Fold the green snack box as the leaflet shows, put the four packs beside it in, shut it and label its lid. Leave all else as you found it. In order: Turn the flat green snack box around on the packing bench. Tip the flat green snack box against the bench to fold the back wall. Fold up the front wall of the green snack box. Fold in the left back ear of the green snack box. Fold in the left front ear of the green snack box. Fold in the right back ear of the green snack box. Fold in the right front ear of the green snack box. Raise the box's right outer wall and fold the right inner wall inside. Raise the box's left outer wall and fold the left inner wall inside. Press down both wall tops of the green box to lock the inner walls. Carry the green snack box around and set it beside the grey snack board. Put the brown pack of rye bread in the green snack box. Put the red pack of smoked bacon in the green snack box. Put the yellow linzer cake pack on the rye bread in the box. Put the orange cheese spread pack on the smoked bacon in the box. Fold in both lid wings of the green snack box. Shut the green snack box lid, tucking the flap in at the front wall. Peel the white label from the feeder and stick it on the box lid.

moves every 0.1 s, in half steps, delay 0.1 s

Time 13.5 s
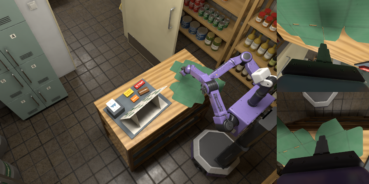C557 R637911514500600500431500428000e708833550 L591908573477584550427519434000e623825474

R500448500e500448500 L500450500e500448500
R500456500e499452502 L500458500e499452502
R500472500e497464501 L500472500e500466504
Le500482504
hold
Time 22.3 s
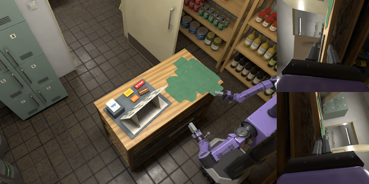C557 R667926524405500530500400500006e786877521 L599921443456500590500600500034e603852349

R446502451500534500500
R446502451500534500500
R446500451500534500500e425570452
R444500450500534500500e422570441
R444500450500536500500
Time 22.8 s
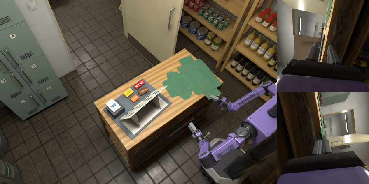C557 R655927514416500554500400500006e771891514 L599921443456500590500600500034e603852349

R444500450500536500500
R446500451498536499500
R445500453498534499500
R446500451500534500500
R443500452500534500500e406524402
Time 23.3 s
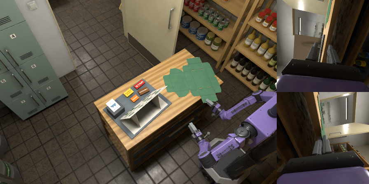C557 R644927504434500575500400500006e752904499 L599921443456500590500600500034e603852350

R447500454500532500500
R463500466498522499500
R480498481
hold
R500500500500500500500
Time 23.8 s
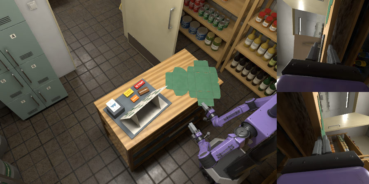C557 R634926496451500587500400500006e735907482 L599921442456500590500600500034e603852349

R502500501
hold
hold
hold
R500500500500500500520
